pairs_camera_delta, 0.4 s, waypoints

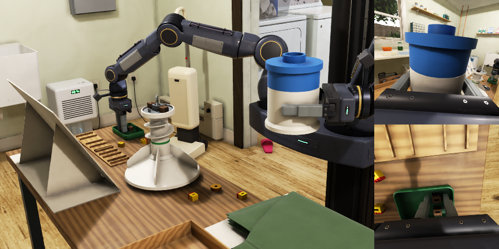R -259 13 1767, 5 94 33, -54 -25 80, 30. L 200 -46 889, -98 -1 17, 17 -34 93, 98. Base. Camera 1356, -5 -94 -34

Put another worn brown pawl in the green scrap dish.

R: position x=-1 y=-11 z=-5 | L: position x=+0 y=+0 z=+0 rotation rx=+0.1 ry=+0.0 rz=+0.1 grip=-10 | base forward=+0 left=+0 turn_left=+0.0
